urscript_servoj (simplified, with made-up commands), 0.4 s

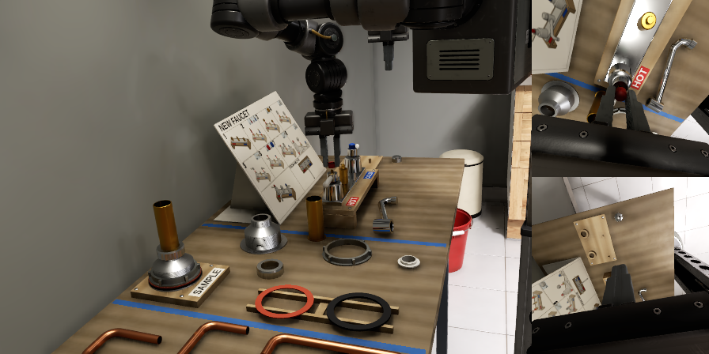R joints 124 51 -120 134 -73 12 66, 397 -330 318, 0 0 -100, -97 -23 0, 0. L joints 92 8 -115 122 -68 -10 -46, 371 88 156, 0 0 -100, -92 -39 0, 17. Torso joints 884. Base. Camera -238 1139 553, 58 -75 -33, -81 -58 -10
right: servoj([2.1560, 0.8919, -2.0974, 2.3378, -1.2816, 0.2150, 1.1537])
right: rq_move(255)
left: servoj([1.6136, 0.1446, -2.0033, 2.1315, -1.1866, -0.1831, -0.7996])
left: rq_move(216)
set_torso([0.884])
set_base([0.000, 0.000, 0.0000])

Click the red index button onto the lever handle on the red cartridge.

right: servoj([2.1553, 0.8910, -2.0975, 2.3359, -1.2814, 0.2153, 1.1527])
left: servoj([1.5695, 0.1453, -2.0267, 2.0945, -1.1737, -0.2226, -0.8357])
left: rq_move(254)
set_base([0.000, 0.000, 0.0002])
